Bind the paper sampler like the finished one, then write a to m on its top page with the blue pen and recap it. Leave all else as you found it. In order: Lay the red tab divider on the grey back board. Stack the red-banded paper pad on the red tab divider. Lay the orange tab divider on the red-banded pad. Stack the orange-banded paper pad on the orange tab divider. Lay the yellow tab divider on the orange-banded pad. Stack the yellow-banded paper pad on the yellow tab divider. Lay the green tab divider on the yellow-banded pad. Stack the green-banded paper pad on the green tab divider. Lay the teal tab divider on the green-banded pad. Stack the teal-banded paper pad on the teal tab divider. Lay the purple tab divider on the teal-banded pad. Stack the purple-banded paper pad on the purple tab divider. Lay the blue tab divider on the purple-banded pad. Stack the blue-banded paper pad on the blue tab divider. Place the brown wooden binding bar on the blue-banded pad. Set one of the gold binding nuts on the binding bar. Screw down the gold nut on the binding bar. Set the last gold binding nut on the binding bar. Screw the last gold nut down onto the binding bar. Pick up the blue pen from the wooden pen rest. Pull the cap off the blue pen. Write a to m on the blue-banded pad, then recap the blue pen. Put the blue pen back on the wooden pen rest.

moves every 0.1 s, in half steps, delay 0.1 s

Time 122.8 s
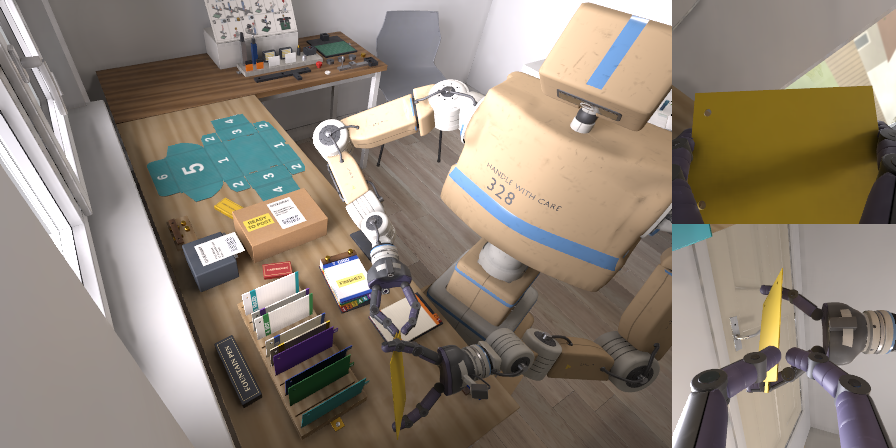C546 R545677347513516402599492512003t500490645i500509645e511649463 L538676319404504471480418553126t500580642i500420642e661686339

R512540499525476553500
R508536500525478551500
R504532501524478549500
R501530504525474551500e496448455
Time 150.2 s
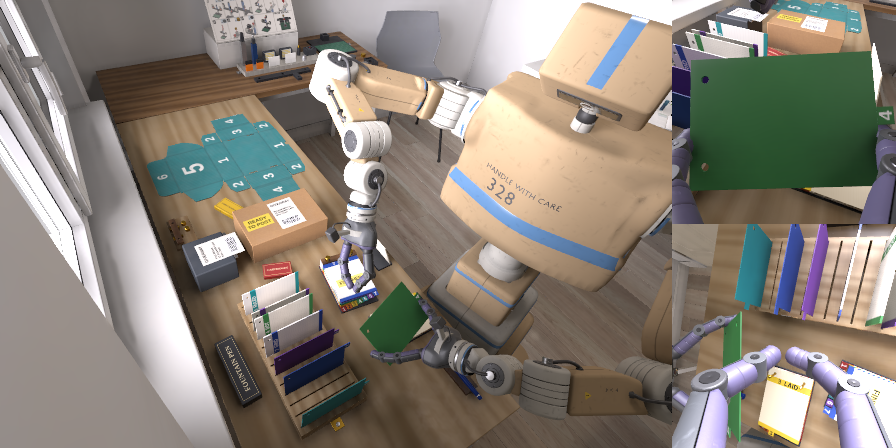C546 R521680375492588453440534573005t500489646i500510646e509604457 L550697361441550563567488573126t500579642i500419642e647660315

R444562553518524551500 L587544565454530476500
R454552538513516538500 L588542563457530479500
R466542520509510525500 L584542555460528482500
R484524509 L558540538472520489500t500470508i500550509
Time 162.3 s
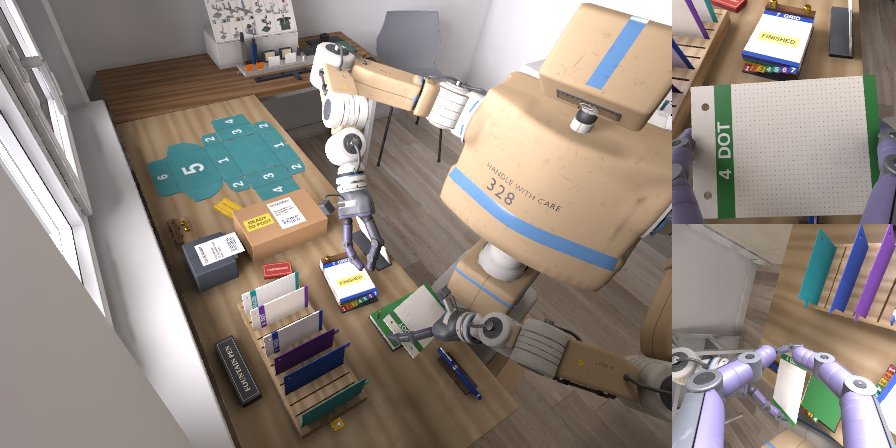C546 R527659374521570431442565548014t500485646i500515646e508607477 L567706374460576552579499562126t500580642i500420642e642657316

L560542535474522489500
L531536516488512493500
R504498499 L514520506
hold
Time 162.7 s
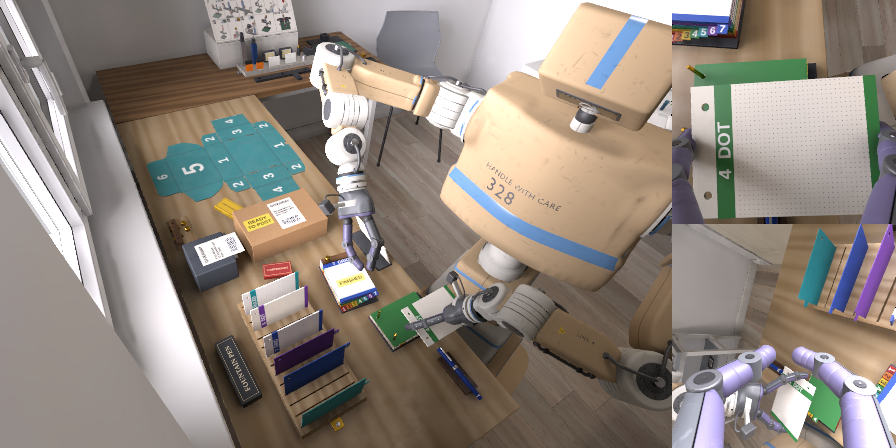C546 R527659374521570431442565548014t500485646i500515646e508607477 L577715380472586542586503551126t500580642i500420642e639658319

hold
hold
L486496518495500497500e469484515
L468496534491502496500e441468533
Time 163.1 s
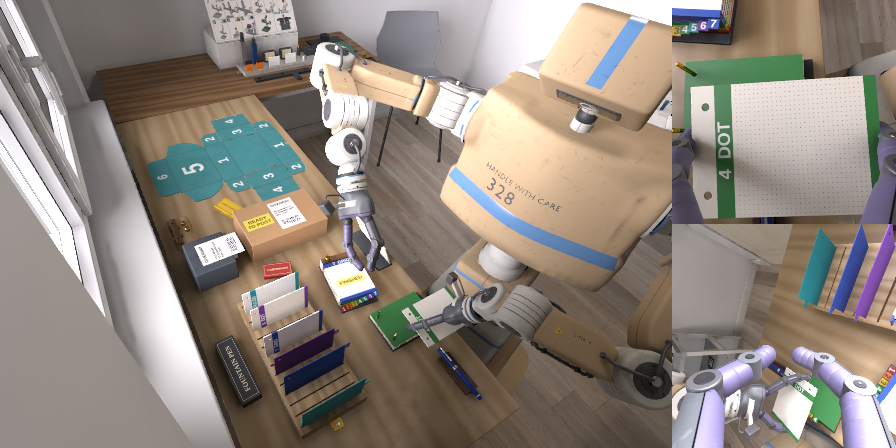C546 R527659374521570431442565548014t500485646i500515646e508607477 L577716381474587542586502550126t500580642i500420642e638658319

L451498532488502495500e431458542
L442500522491502496500e436462547
L446504507493500498500
L459506495
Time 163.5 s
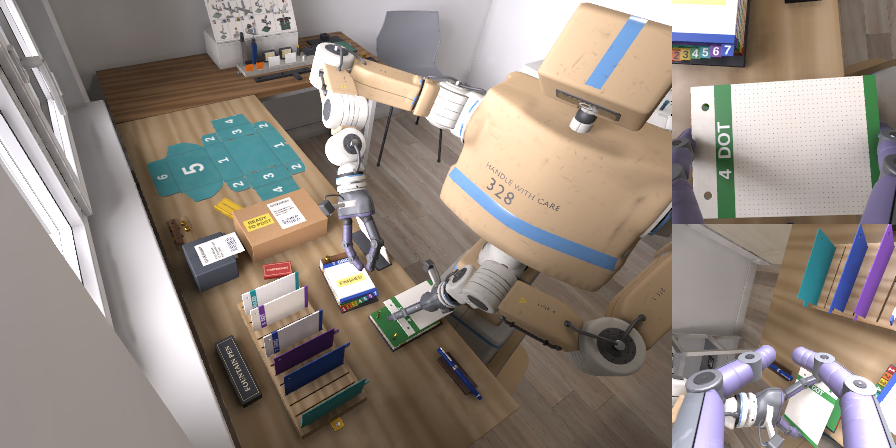C546 R527659374521570431442565548014t500485646i500515646e508607477 L566716387477591536587502549126t500580642i500420642e625651328

L475508492498500501500
L489510497
L498510499
L502508499
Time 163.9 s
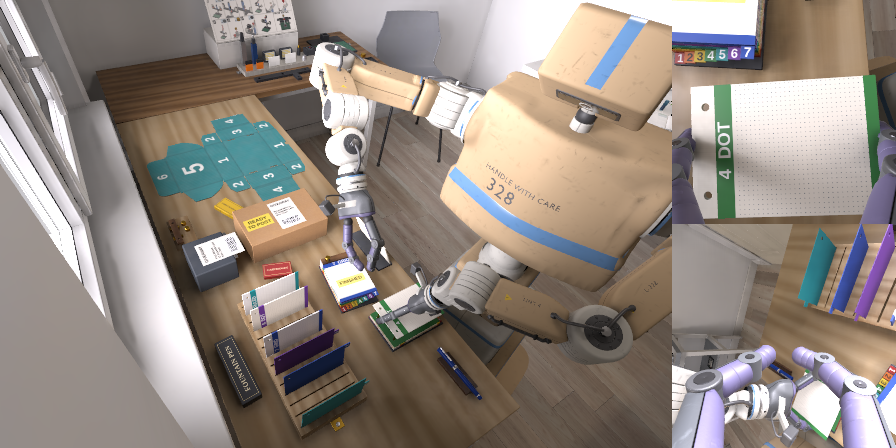C546 R527659374521570431442565548014t500485646i500515646e508607477 L561719385478591535587503549126t500580642i500420642e621649333

L504508499
L504508499
L502510501
L502510501
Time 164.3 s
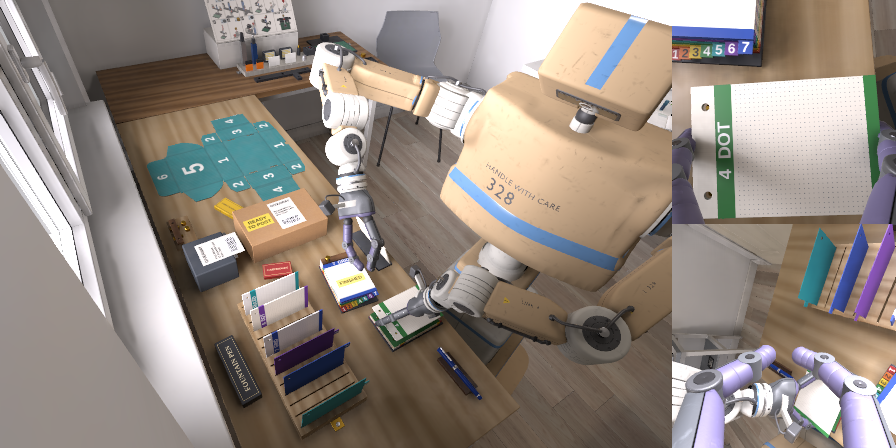C546 R527659374521570431442565548014t500485646i500515646e508607477 L561721385478591535587503549126t500580642i500420642e621650333

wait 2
Li500551508
hold
R504498499499502498500t500503500i500497500 Lt500477507i500538509
R502500493500508492500t500505498i500494498 L504498499t500492503i500512505
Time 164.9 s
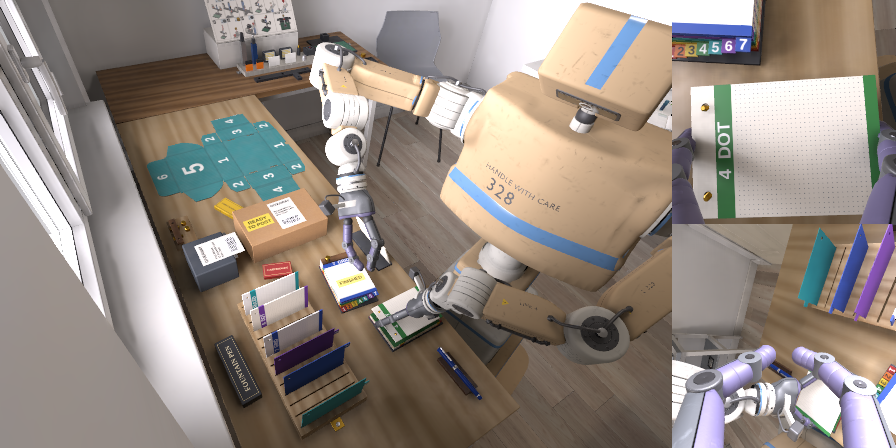C546 R527659374521570431442565548014t500485646i500515646e508607477 L561723385478591535587503549126t500580642i500420642e621651333

R503502489500518484500t500502500i500498500 L503500497t500501499i500499499
R505506480500530471500t500506498i500492497 Lt500503498i500497498
R505508474500538463500t500498501i500502501 Lt500504497i500496497
R505508472499540459500t500504499i500493498 Lt500510493i500491493
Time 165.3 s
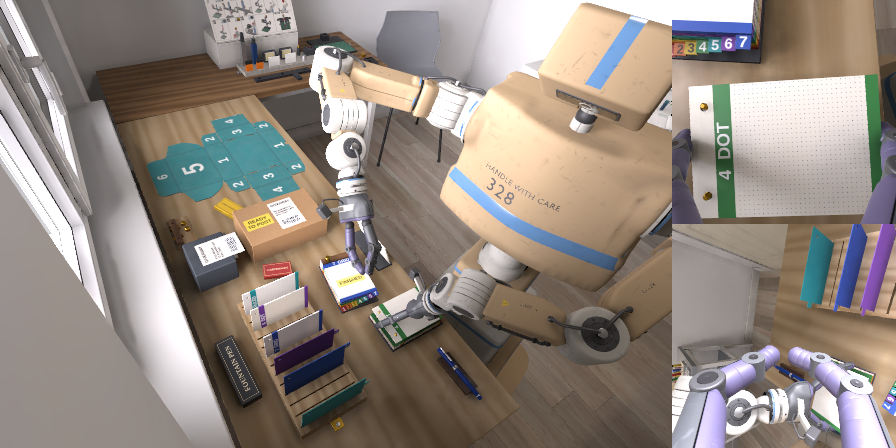C546 R527660371521567429458572555006t500489645i500511645e507609476 L561723385478591535587503549126t500583640i500417641e621651333

R505508474497540459500t500497501i500503502 Lt500509495i500492495
R505510474496540457500e497518490 Lt500505498i500496498
R507510473498540457500e496518487 L504494501
R505508474498540457500 L504476499i500501501
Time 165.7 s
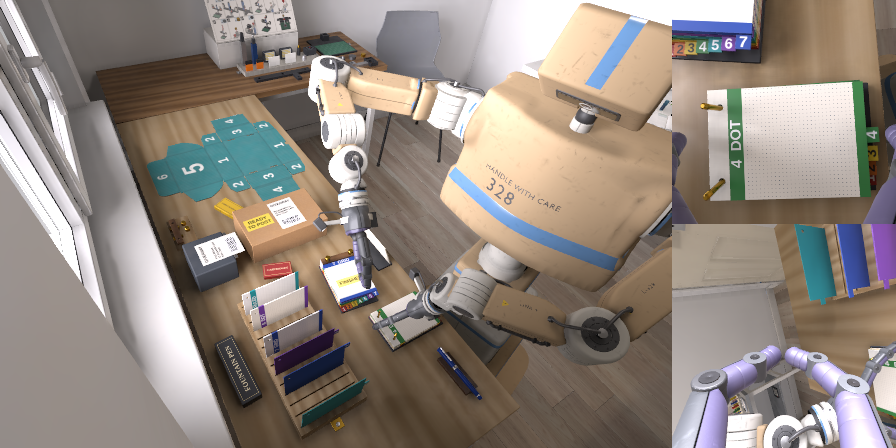C546 R527663365518560422500579561005t500488645i500510646e507614474 L561723385478591535587503549126t500592634i500409636e621651333

R505508474496540457500 L503454495502500501500
R504510476496538457500 L505440472513494503500t500499500
R504508476496538455500 L507432444524488506500
R504508476496536455500 L511430422534484509500
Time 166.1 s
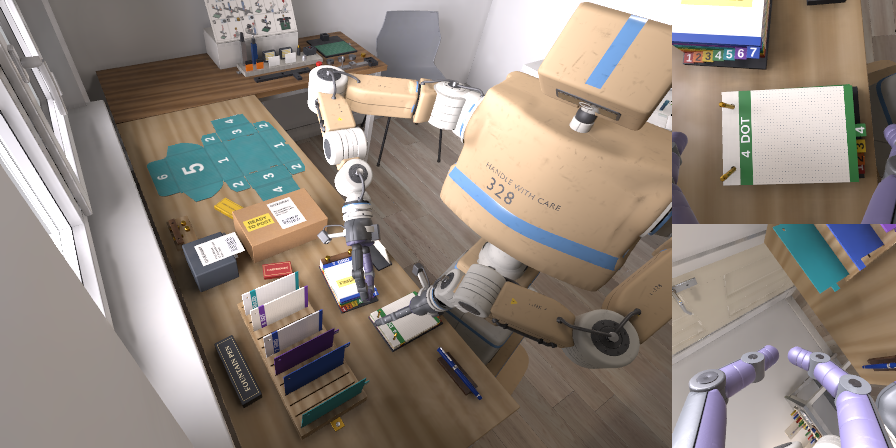C546 R528665359513553417544573553007t500487646i500511646e506619471 L561715382476589538586502551126t500591635i500410636e623649329

R506508476494536456500i500501500 L516430410539482512500
R504508476494538456500 L520430407540480516500
R502508479494536456500 L522432409538480518500
R503508481493536454500 L527432410536480519500
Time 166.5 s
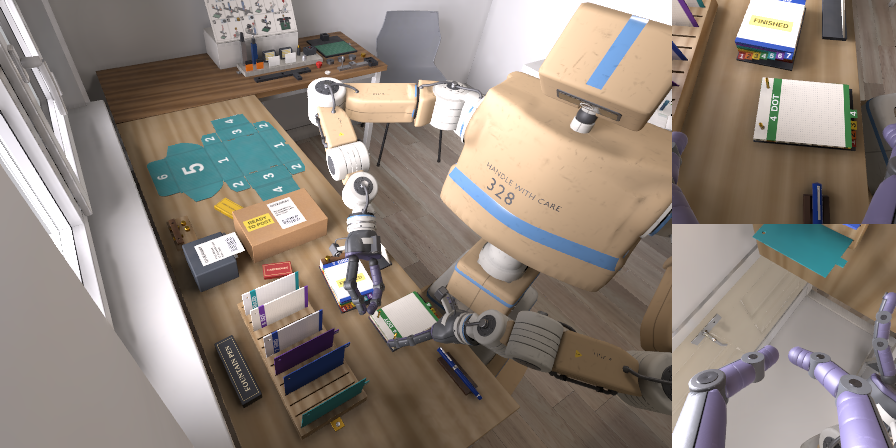C546 R528668353506547412578553534008t500487646i500512646e506625468 L563700365462574555579495561126t500590635i500410636e641650312

R503508481493536454500e502524479 L530432413533478520500
R503510482491536455500e504526478 L532430414531478521500
R503510482491536455500 L534428414529478521500
R503508482491534455500 L535430418525478522500
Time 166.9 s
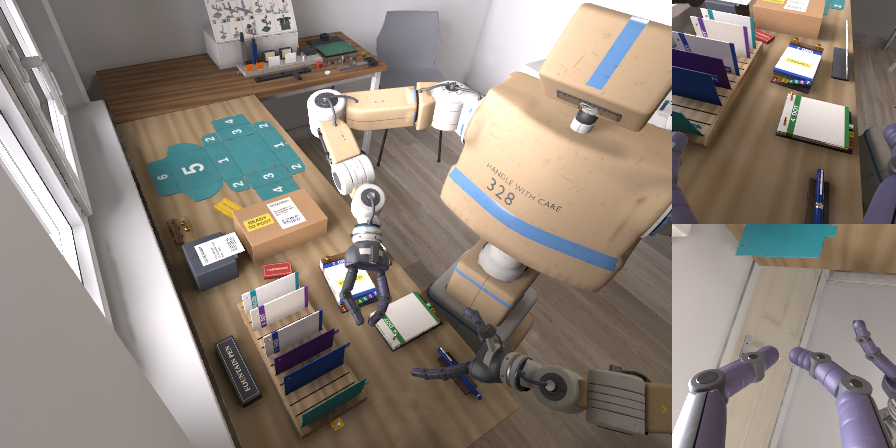C546 R528670348498542409597522508008t500487646i500512646e506631464 L569684345443553563569489572126t500590635i500410636e663653304

R503508482490534455500 L538430421525478522500
R502508485489534453500 L540428420523478523500
R501508487490534455500 L539432425520480521500
R501510487487534454500 L535442438516484519500
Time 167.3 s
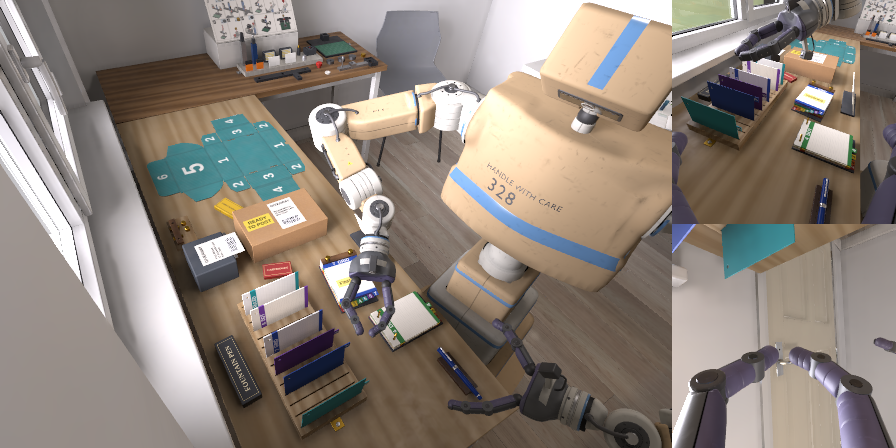C546 R528672344488539409598487482008t500487646i500512646e508638460 L576669327426532559558486580126t500590635i500410636e681653303

R503508487485534454500 L526460458510488512500
R503508489487534454500e514532475 L511478480506494507500
R501508489486534456500e516530475
R502510491486534456500 L501496502
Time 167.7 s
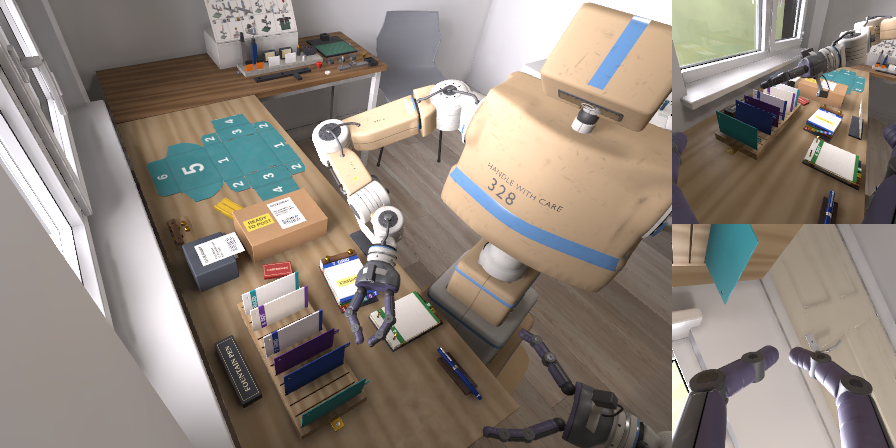C546 R528675341478537410579452462008t500487646i500512646e511646455 L582660317419520555552485584126t500590635i500410636e689653304

R502510493486534456500
R504508493483534455500
R504508493481536455500
R503508495482536457500
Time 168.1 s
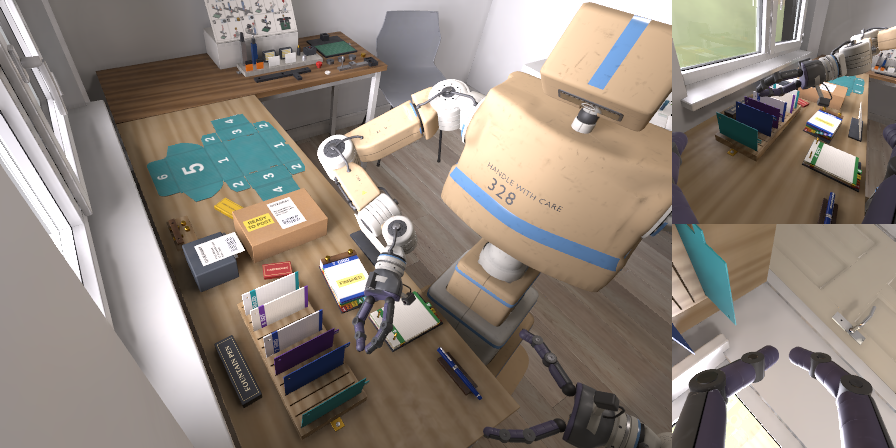C546 R528677339468536413547426452008t500487646i500512646e516654451 L582660317418519555552485584126t500590635i500410636e690653304

R503508495482534457500e525528472
R505508495482534457500
R505508496480534458500
R504508499480534460500
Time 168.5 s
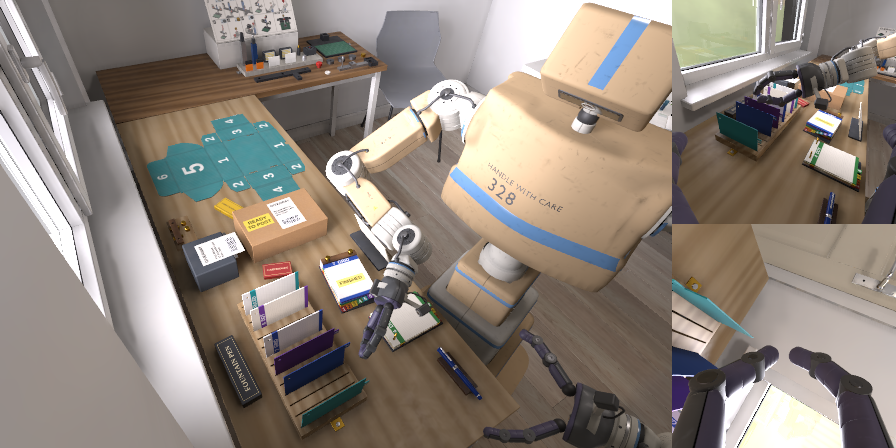C546 R528680337457538418505410456008t500487646i500512646e522661445 L582660317418519555552485584126t500590635i500410636e690653304

R506508500480536460500
R506508500479536460500
R506508498479536460500
R506508500479538460500
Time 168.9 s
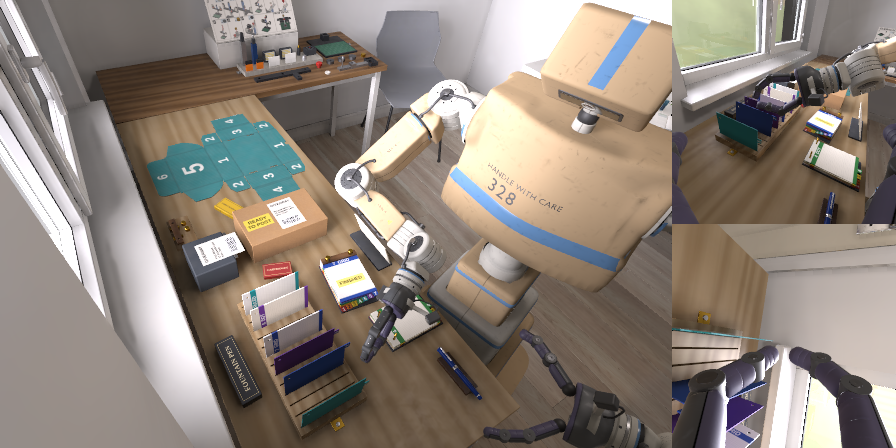C546 R529682337449541424467410473008t500487646i500512646e527664438 L582660317418519555552485584126t500590635i500410636e689653304

R509508502479538460500
R509508502479538462500
R509508504477538463500
R509508504477538463500
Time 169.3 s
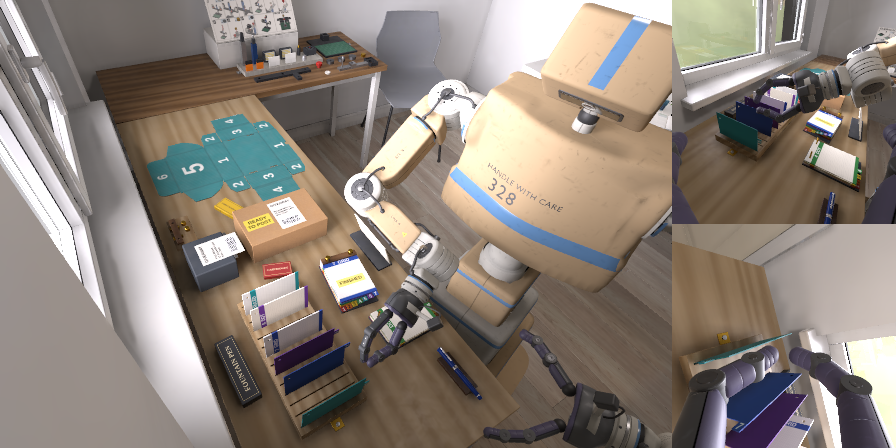C546 R530685336442547433437423501008t500487646i500512646e533663429 L582660317418519555552485584126t500590635i500410636e689653304

R510508506477540463500
R512508505478540465500
R514510504478540465500
R514510504480540464500e525498477
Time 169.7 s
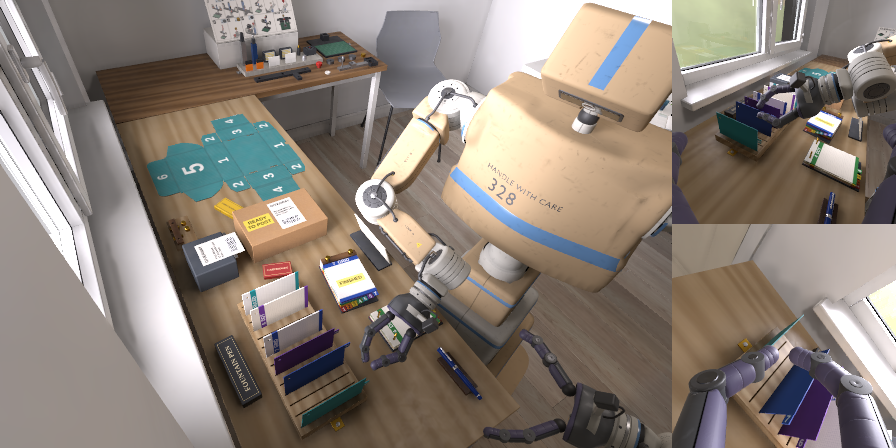C546 R532688337438553442423446534008t500487646i500512646e538661421 L582660317418519555552485584126t500590635i500410636e689653304

R514510506480542464500e520500484
R514512506480544466500e526502482
R517514508480544466500e531504483 L497498505
R519514507480544466500e533506483 L487506512
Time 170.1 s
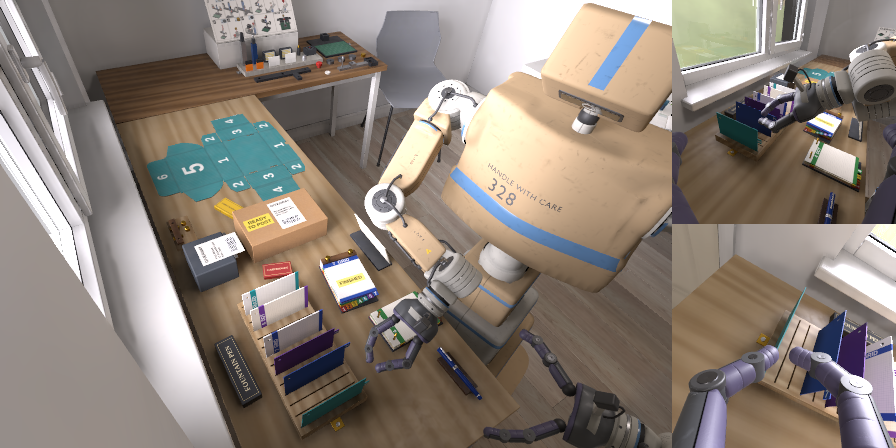C546 R535692338436563455430477568008t500487646i500512646e545660416 L582660317418519555552485584126t500590635i500410636e689653304

R516514506481542470500 L473514522
R504518501485530477500 L454526536
R493520496492516488500 L440532544
R492514500 L432536548
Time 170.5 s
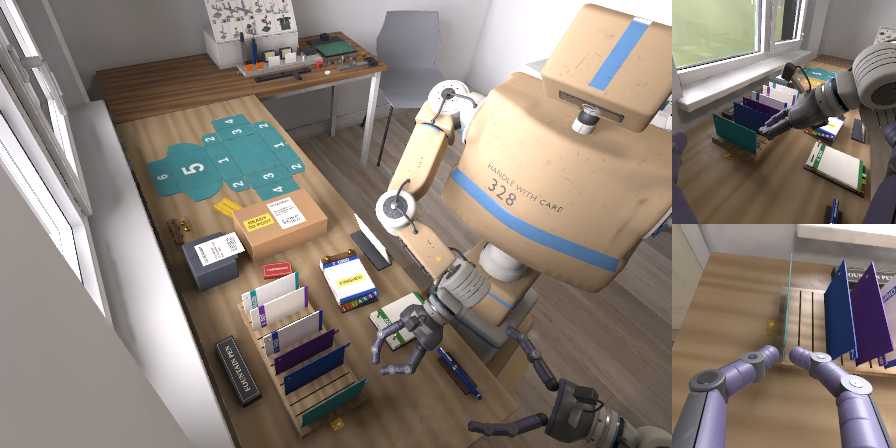C546 R538696338439570463446498584008t500487646i500512646e550662414 L576664321419519555553485584126t500590635i500410636e684656305

R499502502500502500500 L438536546
L463522531
hold
L501498504
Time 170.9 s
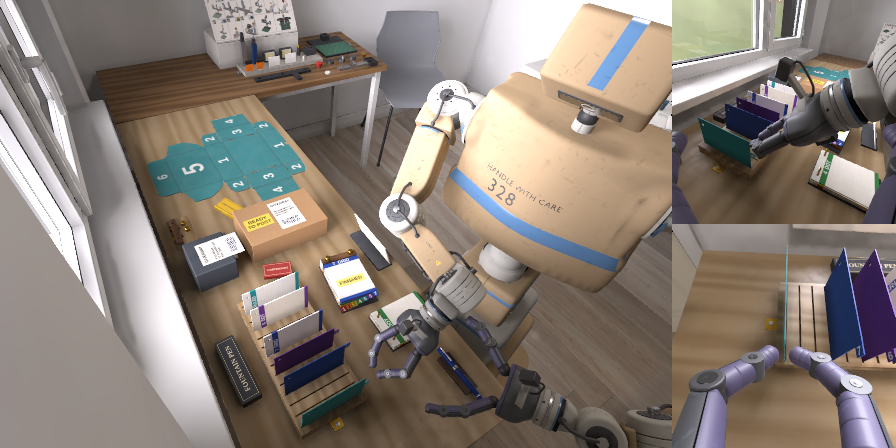C546 R537698337439571465449500586008t500487646i500512646e552663414 L563671329419519555553484584126t500590635i500410636e674662307

hold
hold
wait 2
R498498507 L499496504
hold
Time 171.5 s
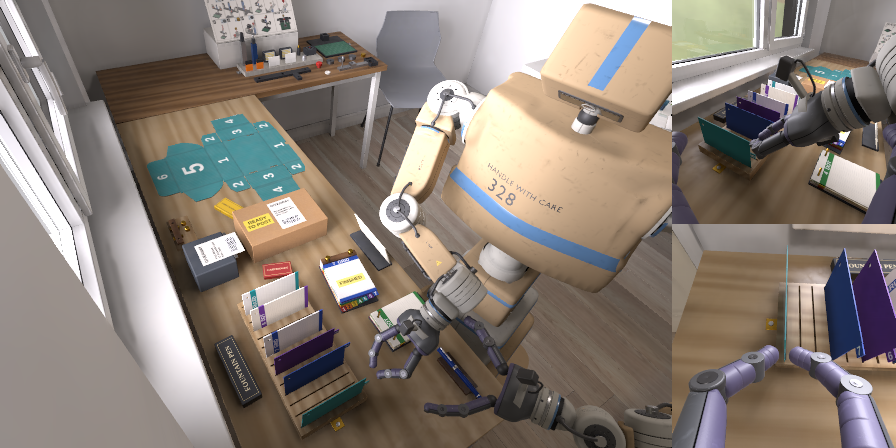C546 R537698337439571464449499586008t500487646i500512646e552663414 L563671329418519555552485584126t500590635i500410636e674662308

R500496506
hold
hold
L511490495
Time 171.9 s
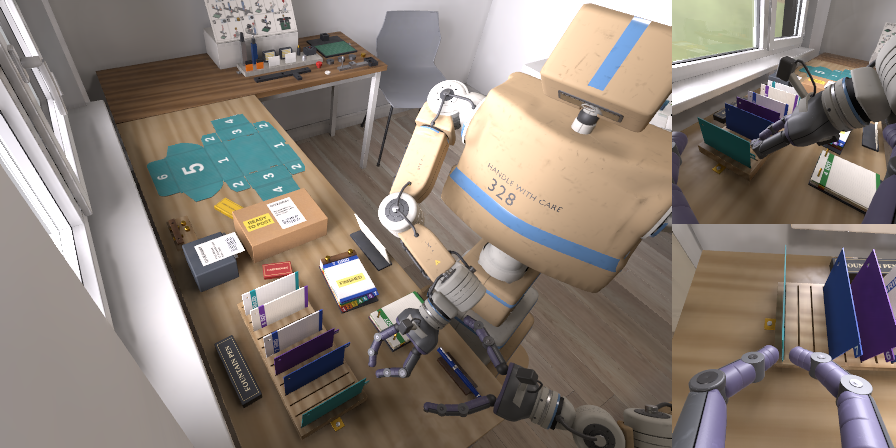C546 R536698338439571464449499586008t500487646i500512646e551663414 L563671329418519555552485584126t500590635i500410636e674662308

R499498502 L527482484
R494502500 L544470473
R488510495498500501500 L555464466
R481516493 L548468472
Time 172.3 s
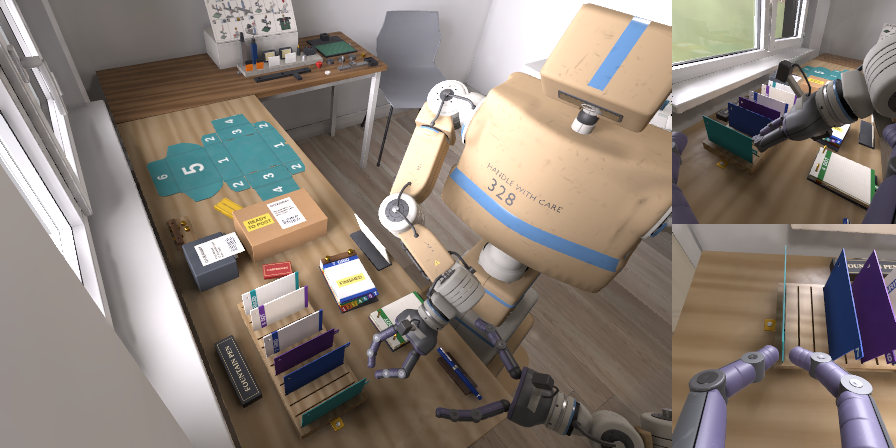C546 R536699337439571465449499586008t500487646i500512646e552664414 L569667326418519554552485584126t500590635i500410636e679660306

R475522492 L534476482
R479518493 L516486491
R489510497
R496504501
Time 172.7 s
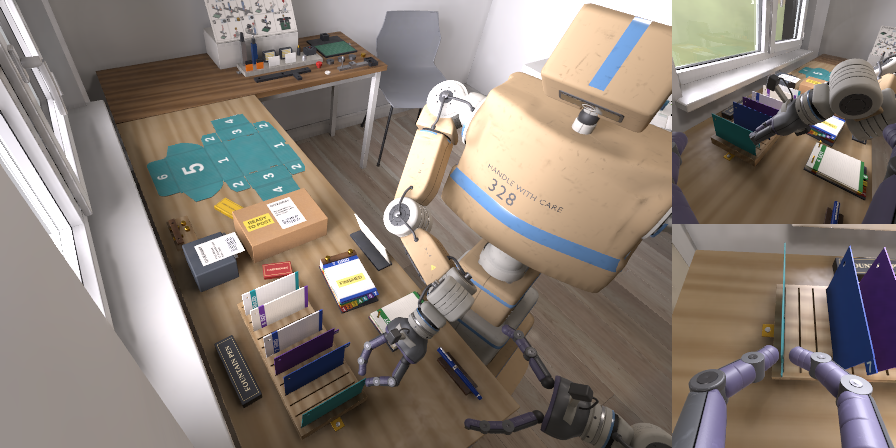C546 R531703335439571464449500586008t500487646i500512646e557668416 L576663321418519555552485584126t500590635i500410636e685656305

hold
hold
hold
Rt500504500i500496500
hold
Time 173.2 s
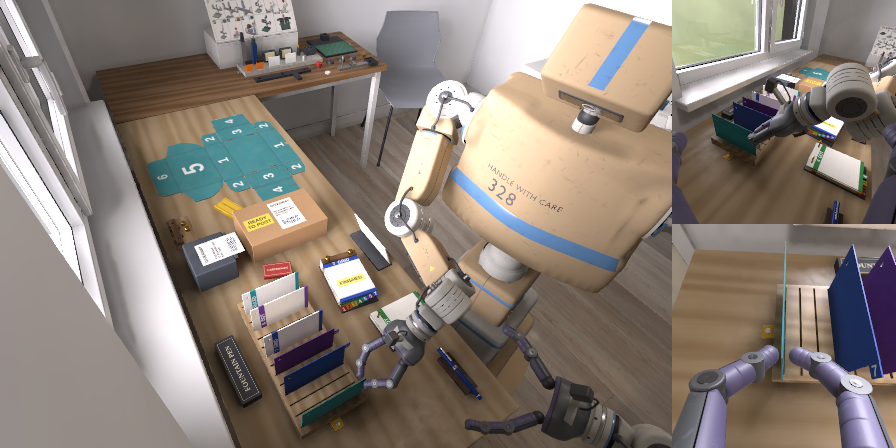C546 R531704335439570464449500586008t500487646i500512646e557669416 L576663321418519555552485584126t500590635i500410636e685656305

Rt500504500i500496500 L501496504
Rt500504500i500495500
Rt500504500i500495500
Rt500504498i500493497
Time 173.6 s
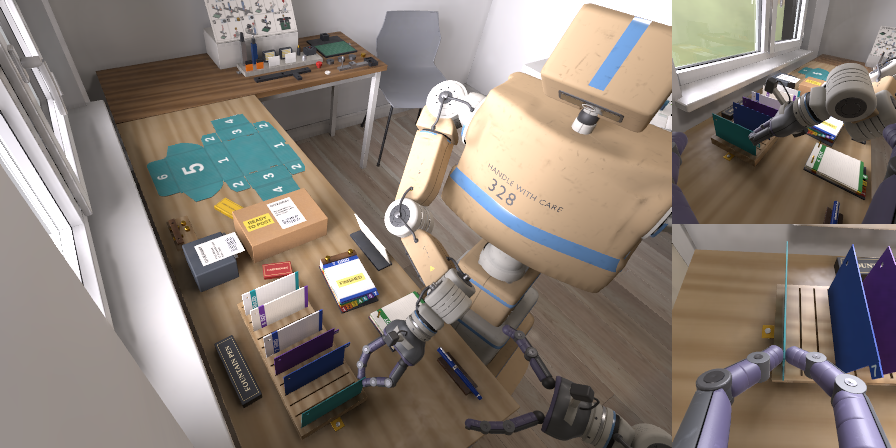C546 R531704335439570464449500586000t500492646i500508647e557669416 L576663321418519555552485584126t500590635i500410636e685656305

Rt500514492i500478487
Rt500523485i500465475
Rt500526483i500463472
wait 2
Rt500525484
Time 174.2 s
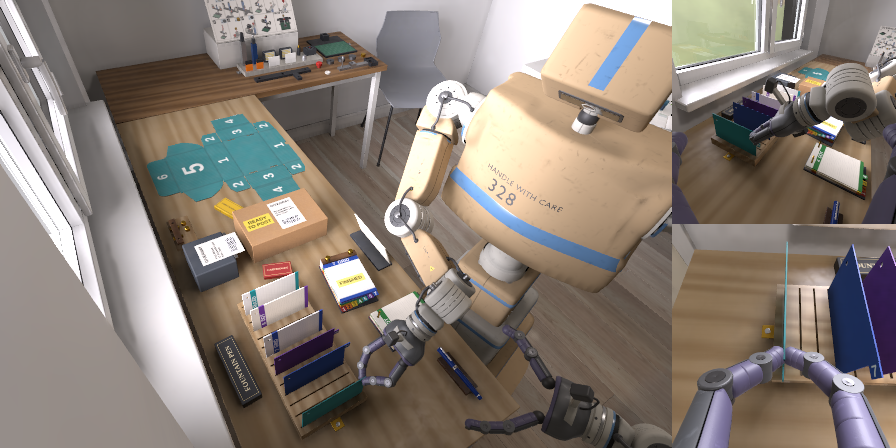C546 R531704335439570464449500586000t500494644i500506645e557669416 L576663321418519555552485584126t500590635i500410636e685656305

hold
R501494502
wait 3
R501482504
R501464504
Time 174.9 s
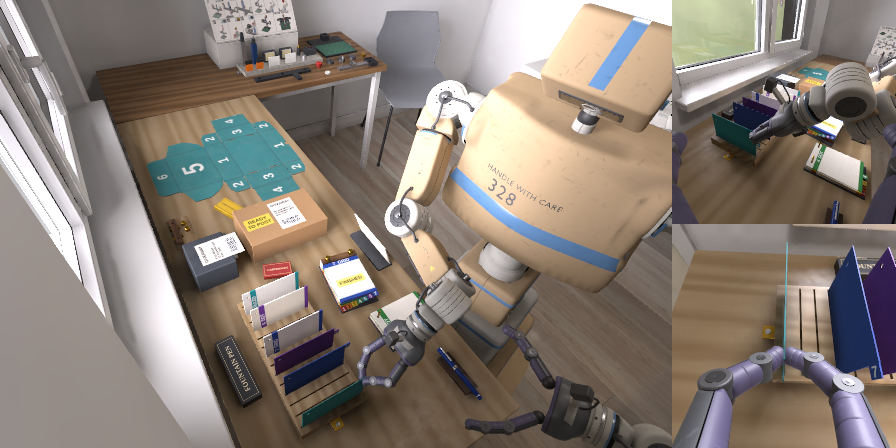C546 R531704334439570464449500586000t500494644i500506645e557669416 L576663321418519555552485584126t500590635i500410636e685656305

R506436507
R511410509
R516392512501498502500
R514386515504494505500e448424483
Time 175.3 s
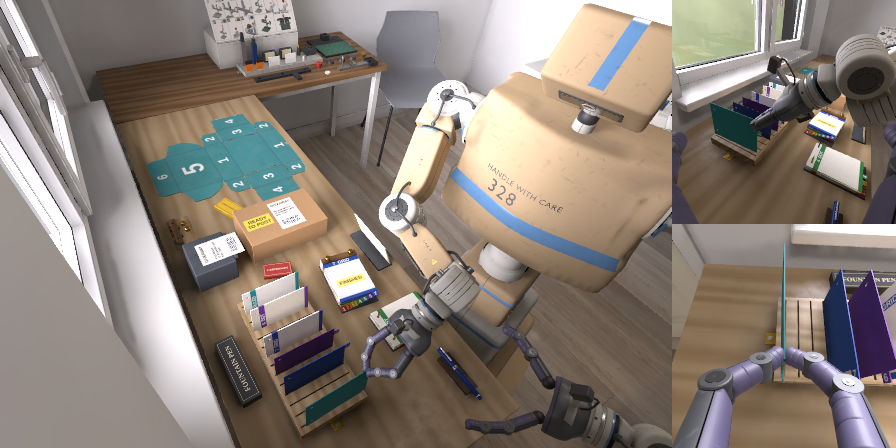C546 R532692335439570463449500586000t500494644i500506645e551661413 L576663321418519555552485584126t500590635i500410636e685656305

R499416513509482516500
R482446509517470531500
R471472508521460540500
R468482505525454545500
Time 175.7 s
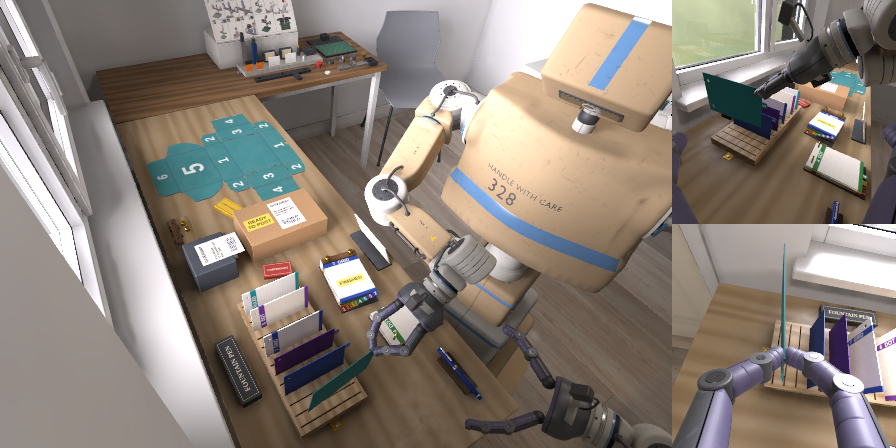C546 R532674337435564460439487578000t500494644i500506645e540649412 L576663321418519555553485584126t500590635i500410636e685656305

R468488505527452546500
R472488506530454548500
R476488505532458549500
R480486503534460549500
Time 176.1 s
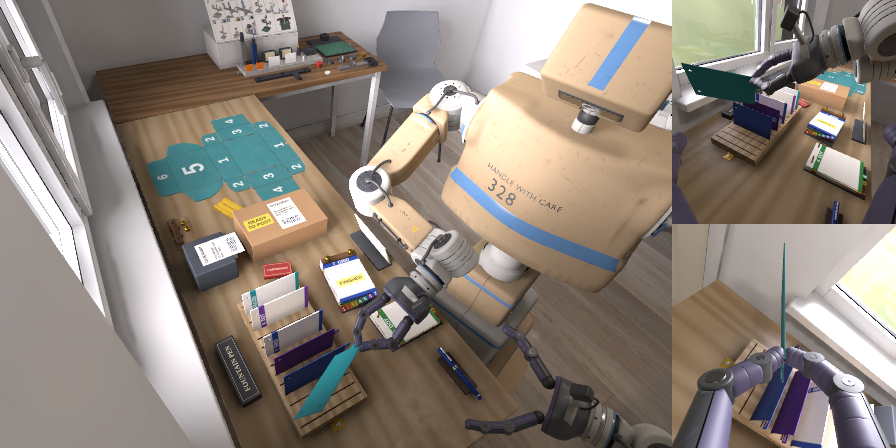C546 R525671337431550448428449547000t500494644i500506645e531650420 L576663321418519555552485584126t500590635i500410636e685656305

R484488502536460548500
R484488502537462550500
R485488504537464550500
R487486504539464551500
